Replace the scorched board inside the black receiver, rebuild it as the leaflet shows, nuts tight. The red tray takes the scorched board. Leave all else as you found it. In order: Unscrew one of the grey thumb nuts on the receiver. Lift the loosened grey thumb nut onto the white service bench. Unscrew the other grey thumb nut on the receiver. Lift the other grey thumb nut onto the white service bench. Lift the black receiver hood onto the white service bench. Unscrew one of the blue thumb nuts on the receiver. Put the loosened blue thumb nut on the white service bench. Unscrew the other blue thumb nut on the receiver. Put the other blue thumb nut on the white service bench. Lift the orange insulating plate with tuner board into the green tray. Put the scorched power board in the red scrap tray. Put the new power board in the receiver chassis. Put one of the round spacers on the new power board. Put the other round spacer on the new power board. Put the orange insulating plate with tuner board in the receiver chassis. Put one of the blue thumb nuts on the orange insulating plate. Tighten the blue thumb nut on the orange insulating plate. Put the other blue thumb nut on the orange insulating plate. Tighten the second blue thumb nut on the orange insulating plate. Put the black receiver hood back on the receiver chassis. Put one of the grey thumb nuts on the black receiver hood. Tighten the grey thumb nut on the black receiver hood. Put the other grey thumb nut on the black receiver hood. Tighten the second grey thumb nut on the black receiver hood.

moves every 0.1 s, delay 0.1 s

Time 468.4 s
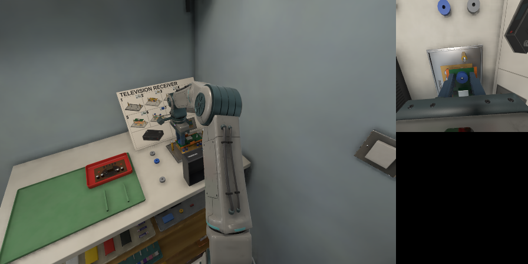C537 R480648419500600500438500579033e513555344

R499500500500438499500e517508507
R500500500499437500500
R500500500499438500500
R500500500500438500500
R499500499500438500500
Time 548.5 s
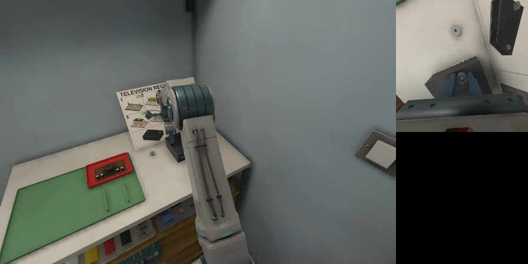C537 R470643415500600499490501599024e496552338

R500499500501559500500
R500499500501539500500
hold
hold
hold
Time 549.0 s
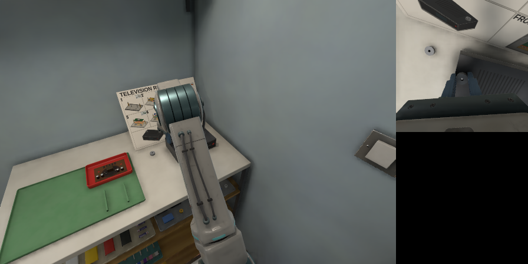C537 R470643415500600500562500578024e490552336

hold
hold
R501498499
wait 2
R501498499500476499510e509499503
R500498499500453499500
R501499500500439500500
R500501500500438500500
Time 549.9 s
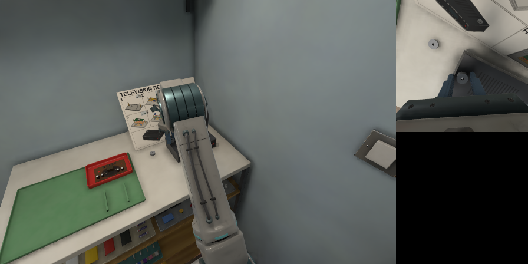C537 R470643415500600500536500593034e493551336

R500500500500437500500
R500500500500437499500
R500500500499438499500
R500501500499438499500
R500500500499438500500e518503507
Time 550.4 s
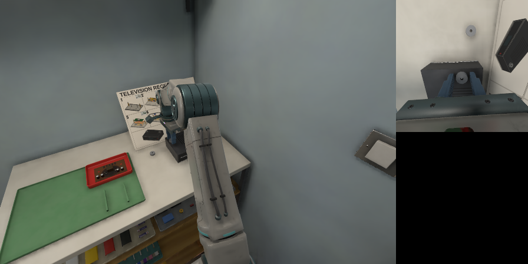C537 R470643415501600500435500576034e499552339

R501500500500438500500
R501500500500438500500
R500500500500438500500
R499500500499438500500
R500500500499438500500
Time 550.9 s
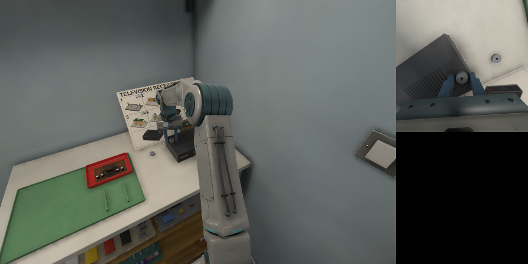C537 R470643415500600500400501490034e507553342

R500500500500437500500e517506508
R500500500500437500500
R501500500500438499500
R500500500500438499500
R500500499500438500500
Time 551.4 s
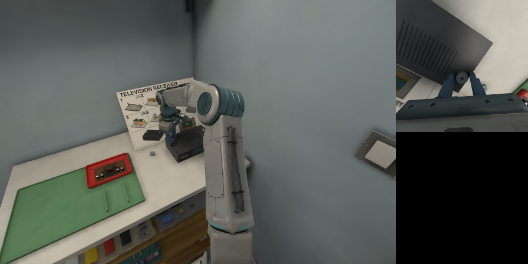C537 R470643415501600500471500404034e515556346

R500501499499438500500e517511508
R500500500500438500500
R500500500500438500500
R500500500500438500500
R500501500499438500500
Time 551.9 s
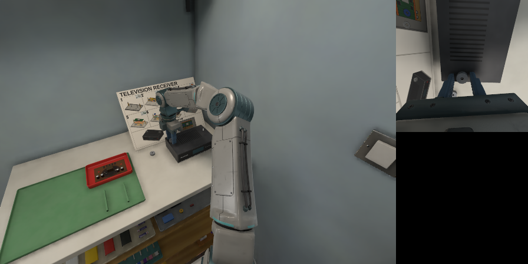C537 R470643415501600500562500422034e522560349

R500500501500437500500e514514509
R500500500500441500500
R500500500500461500500
R499500500500488500486
R499500500500521500500
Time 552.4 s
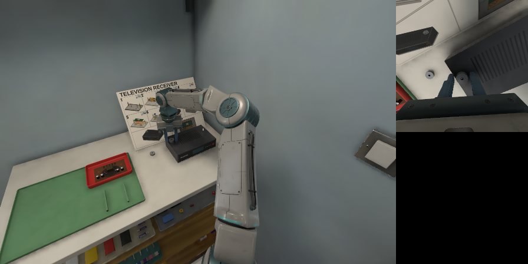C537 R470643415501600500599499514034e528566353

R500500499500546500500
R500500499500560500500
R500500499500563500500e488489493
R500500499500563500495
R499500499500562500500
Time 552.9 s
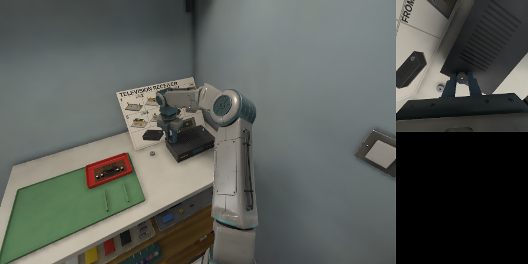C537 R470643415501600500586499450024e524562350

R499500500500562500500
R499500500500562500500
R499500500501563500500e487491493
R499500500501563500500
R499500500501562500500
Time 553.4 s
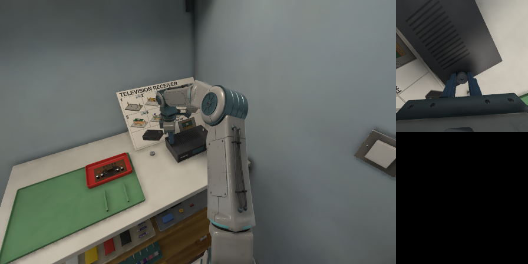C537 R470643415501600499497499400024e516557346

R499500500500562500500
R499500500500562500500
R499500500500563500500
R499499501501563500500
R499499501501562500500e488496494
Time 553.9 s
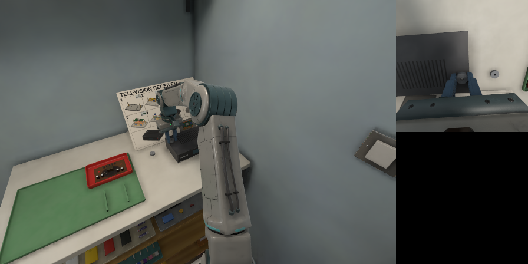C537 R470643415501600499410500455024e509554343

R500499501501562500500
R500499501501562501500
R500499501501562501500
R500499500501562500500
R500499500500563500500
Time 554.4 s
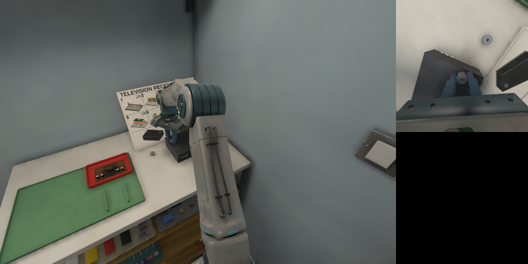C537 R470643415500600500418500557024e502552340

R500499500500563500500
R500499500501562500500
R500499500501562500500e488499495
R500499500501562500500
R500499500500558500500
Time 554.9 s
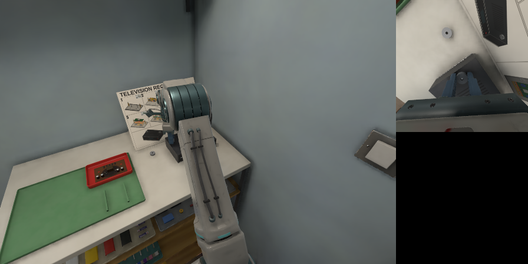C537 R470643415500600500511500599024e494551337

R500499500500539500500
hold
hold
R500499500500500500500
hold
R500499500500487500510
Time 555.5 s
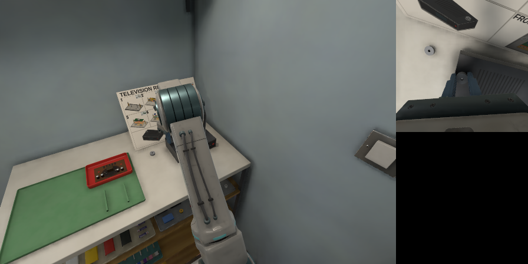C537 R470643415500600500562500578024e490552336

R500499500500464500500
R500499499500446500500
R501500499500439500500
R501501500500438500500
R500501500500438500500
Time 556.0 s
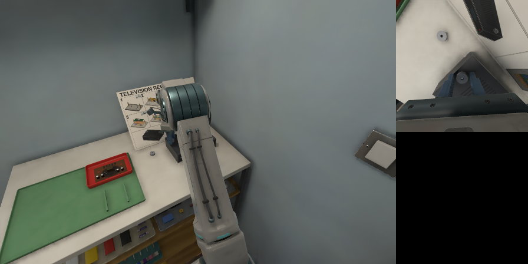C537 R470643415500600500505500600034e494551337

R500501500500437499500e517502507
R500500500500437499500
R501500500499438500500
R500500500499438500500
R500500500500438500500
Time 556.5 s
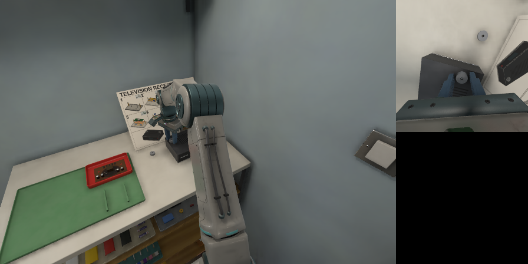C537 R470643415500600500415500552034e502552340

R500499500500438500500
R500500500500438499500e517505507
R500500500500438499500
R500501500500438500500
R500500500499438500500
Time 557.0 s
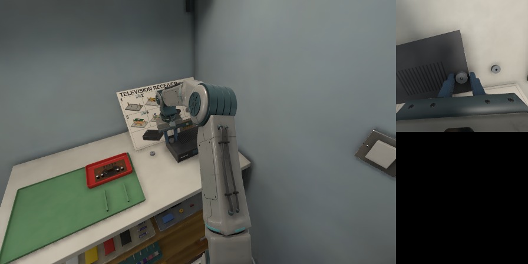C537 R470643415501600500414501450034e510554343

R500500500499437499500
R500500500500437500500
R500500500500438500500
R501500500500438500500e517509508
R500500500500438500500
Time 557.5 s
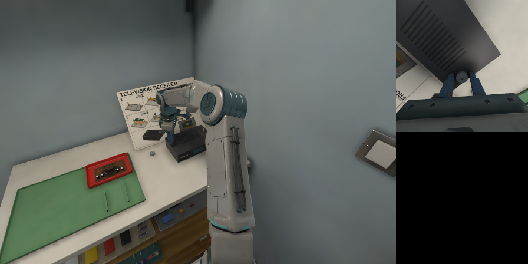C537 R470643415501600500503500400034e517557347

R500500500500438500500
R500500499500438499500
R499501500500437500500
R500500500499438500500e515514509
R500500500499438500500
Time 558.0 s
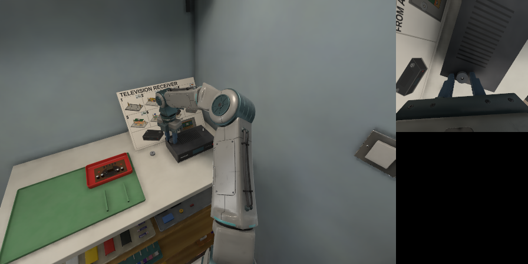C537 R470643415501600500589499455034e524562350

R500500500500451500500
R500500500500473500500
R500500500500505500487
R500501500500535500500
R500500500501554500500e490489493
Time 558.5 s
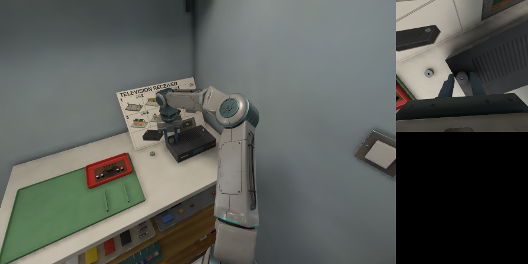C537 R470644415501600500599499515034e528566353

R500500499501562500500
R500500499500563500500
R500500499500563500496
R499500500500562500500
R499500500500562500500e487492494
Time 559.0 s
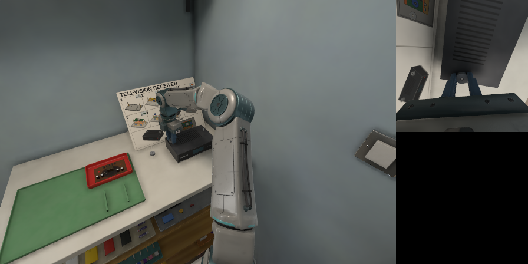C537 R470644415501600500566499425024e521560349

R499500500501562500500
R499500500501562500500
R500500500501562500500
R500499500501563500500
R500499500501563500500
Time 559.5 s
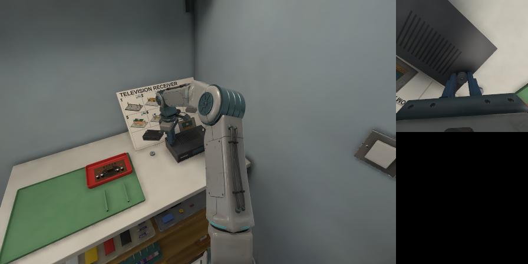C537 R470644415501600499466500406024e514556345

R499499500500562500500e487495494
R499499500500562500500
R499499500501562500500
R500499500501562500500
R500499500501562500500
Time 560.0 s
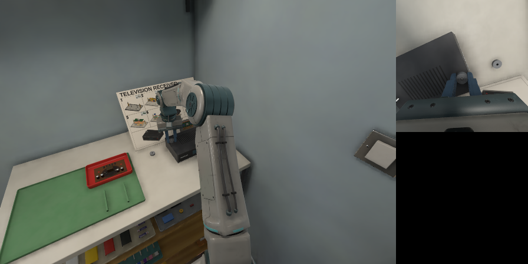C537 R470644415501600499401501486024e507553342

R500499500500563501500
R500499500500563501500e488498495
R500499500501562500500
R500499500501562500500
R500499500501562500500
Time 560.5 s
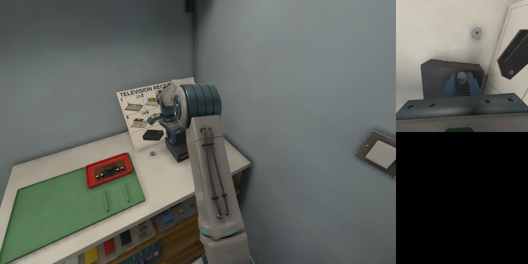C537 R470644415500600499441501580024e499552339

R500499500501563500500
R500499500501562500500
R500499500501562500500e488500495
R500499500500549500500
R500499500500527500500
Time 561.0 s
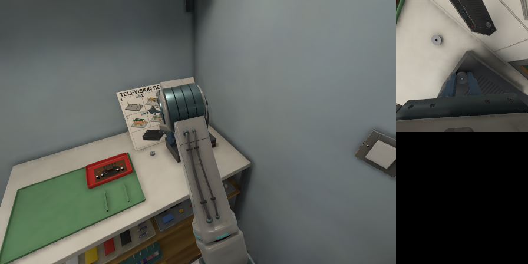C537 R470644415500600500542500591024e492552336

hold
hold
hold
R500499500500476500510
R500499500500452500500
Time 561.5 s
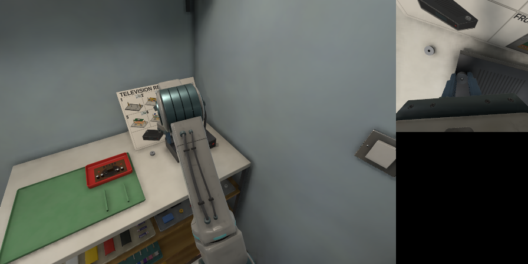C537 R470643415500600500562500578024e491552336

R501499500500439500500
R500500500500438500500
R500501500500438500500
R500501500500438500500
R501500500500438500500e517501507
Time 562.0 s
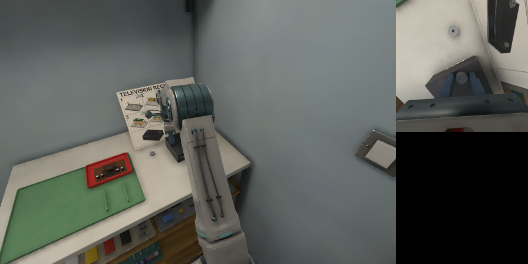C537 R470643415500600500473500596034e497551338

R500500499500437499500
R500500499500437499500
R500500500499438500500
R500500500499438500500
R501500500500438500500e517505508
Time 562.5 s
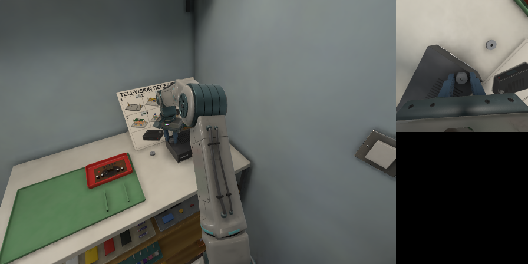C537 R470644415501600500405501532034e504552341

R500500499500438500500
R500500500500438500500
R500500501500438499500
R499500500500437499500
R500500500499438500500e516508508
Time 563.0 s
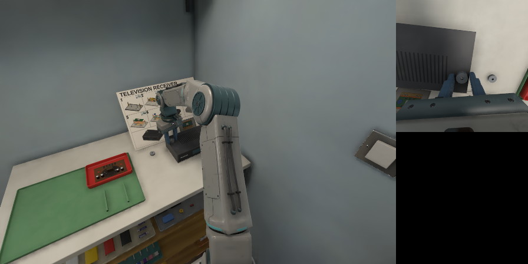C537 R470644415500600500426500432034e512555344

R501500500499438500500
R501500500500438500500
R500500499500437500500
R499500500500438500500e516511508
R500501501500438500500
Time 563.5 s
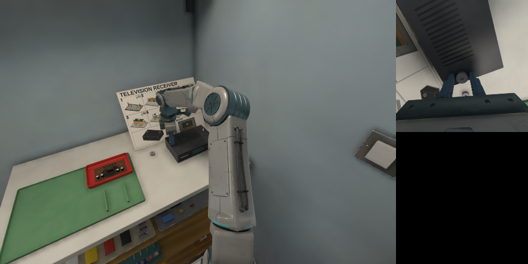C537 R470644415501600500535499406034e519559348

R500501500500438500500
R500500499500438500500
R500500499500438500500
R500500501500442500500e513514508
R500500500500461499500
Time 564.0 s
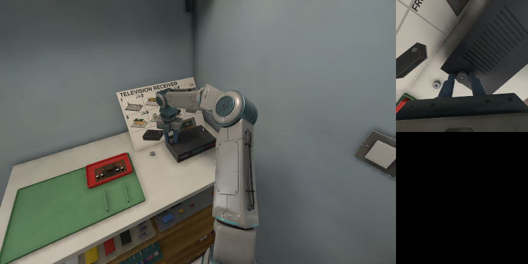C537 R470644415501600500599499486034e526564351

R500500500500487500487
R500500499500520500500
R500500500500545500500
R500500500500558500500
R500500500500560500500
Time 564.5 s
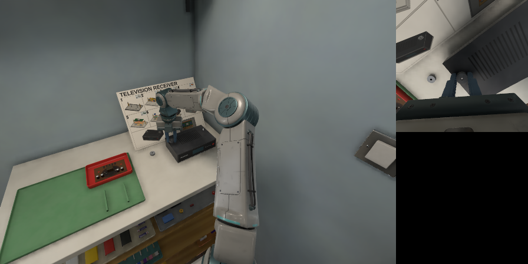C537 R470644415501600500600499501024e526565352

R500500500500560500496e488490494
R500500500500560500500
R500500500500561500500
R500500500501561500500
R500500500501560500500
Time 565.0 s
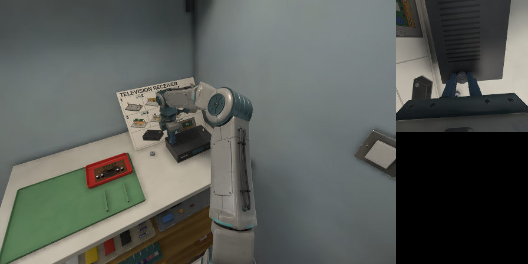C537 R470644415501600499543499410023e520559348

R500500500500560500500e487493494
R500500500500560500500
R500500500500560500500
R500500500500560500500
R500500500501560500500
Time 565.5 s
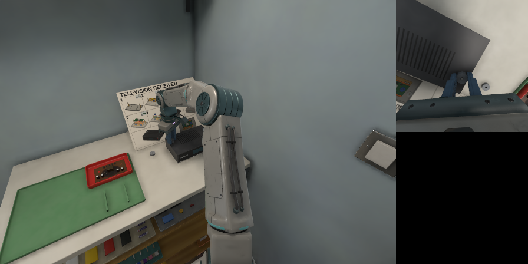C537 R470644415501600499444500417023e513555345

R500500500501561500500e487495494
R500499500500561500500
R500499500500561500500
R500499500500561500500
R500499500501561500500
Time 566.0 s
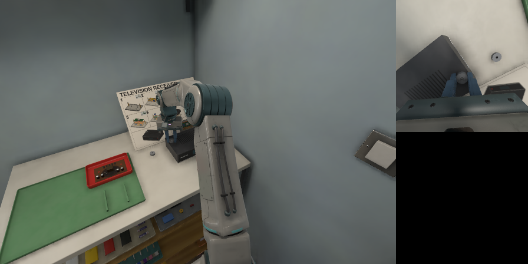C537 R470644415500600499400500506024e506553342

R500499500501559500500
R500499500500551500500
R500500500500541500500
R500500500500535500500e495500498
R500500500500534500500
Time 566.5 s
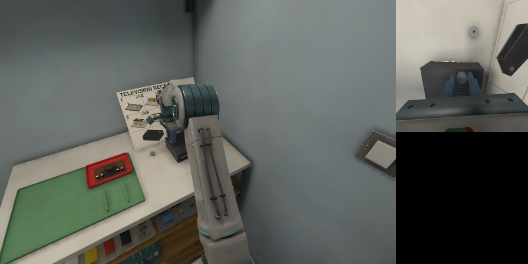C537 R470644415500600500443500582025e499552339

R500500500500534500500
R500500500500533500500
R500500500500533500500
R500500500501531500500
R500500500501521500500
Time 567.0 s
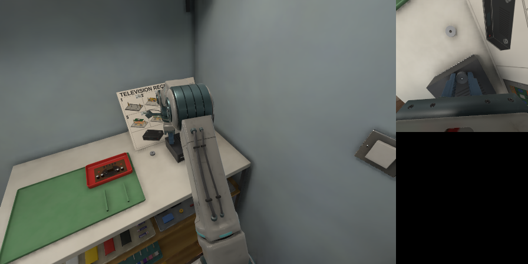C537 R470643415500600499497501600024e495552338

hold
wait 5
R500501501
hold
hold
R500501501500515500500
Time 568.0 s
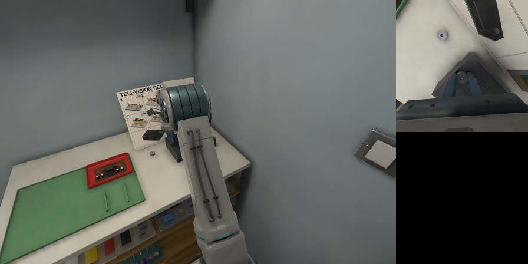C537 R470643415501600500515500599024e494552337

R499501500500527500500
R500501501500524500500
hold
hold
hold
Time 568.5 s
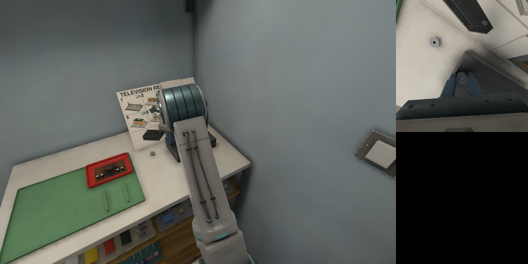C537 R470644415501600500539500592025e492552337

R500500500500501500510
R500500500500501500509
R500500500
hold
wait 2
R500486500
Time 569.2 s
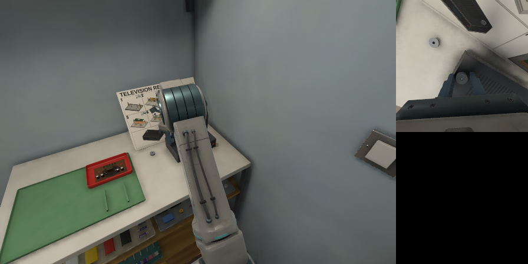C537 R470644415501600500540500592034e492552337

R499474499500496500500
R493475497500478500500
R486487495500458500500
R481496495500446500500
R480498494500443500500e507501504
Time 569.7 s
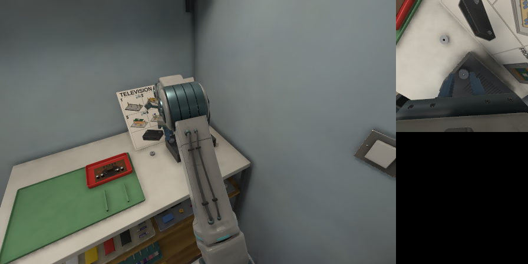C537 R468636414501600500523500597034e493550335

R480500494500442500500
R481500495499442500500
R480500494499442500500
R480500494500442500500
R481501494500442500500
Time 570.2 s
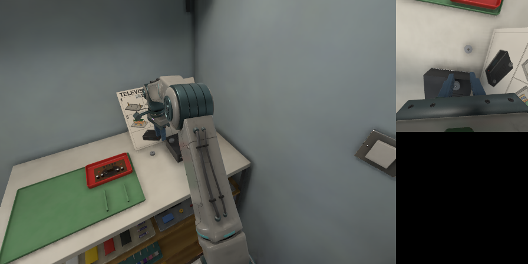C537 R457635411500600500424501565034e496551337

R481502494500442500500
R480507494500442500500e504508510
R481514494500445500500
R487528496500460500500
R493537498500478500500
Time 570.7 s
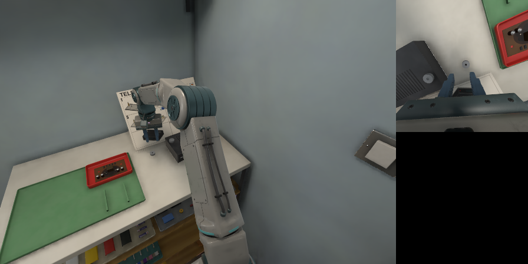C537 R447638408500600500404500472034e497554341

R497529499500491500500
hold
R500500499500500500500
hold
hold
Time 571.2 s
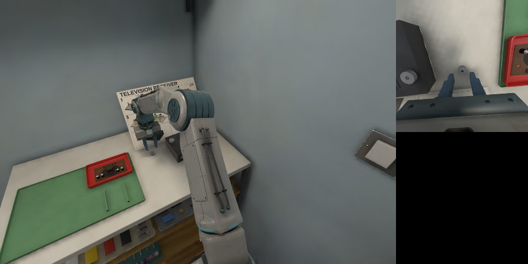C537 R446648408500600500412500453034e496558344

R500513500
R499524499
R499528499
R500520500
R501511500
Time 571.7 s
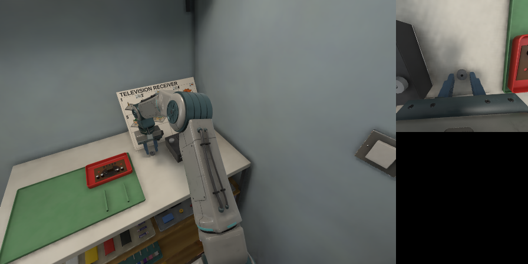C537 R445656407501600500412500453034e495560345

hold
hold
R500499500500500500487
hold
hold
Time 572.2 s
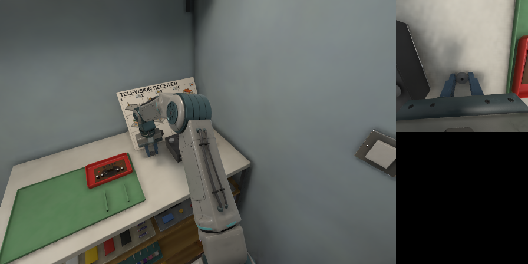C537 R446658407501600500412500453025e495561346

R500500500
R500500500500500500495
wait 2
R500487500
R500472500
R500456500
R502450501500498500500
R511451506500489500500
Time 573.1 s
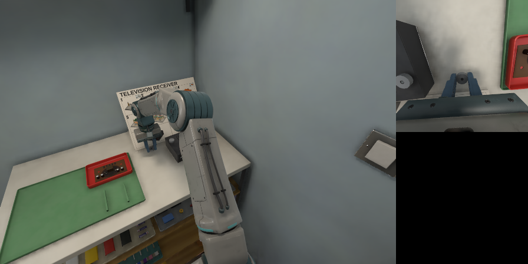C537 R445649408501600500412500453024e496558344

R523459511500476500500
R537476518500462500500e529499506
R546491523500451499500e534505511
R551500526499446499500e535509514
R551500525499445499500e533510513
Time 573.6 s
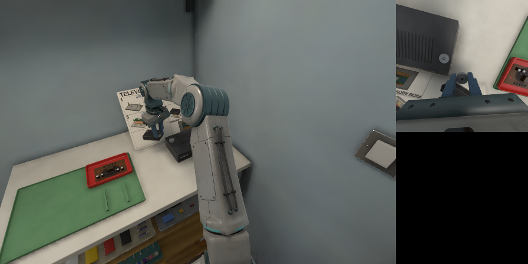C537 R458632414500600500443500418024e506554343

R550500525500445500500
R550500525500445500500
R550501526500445500500
R551501526500444499500
R551500526500444500500
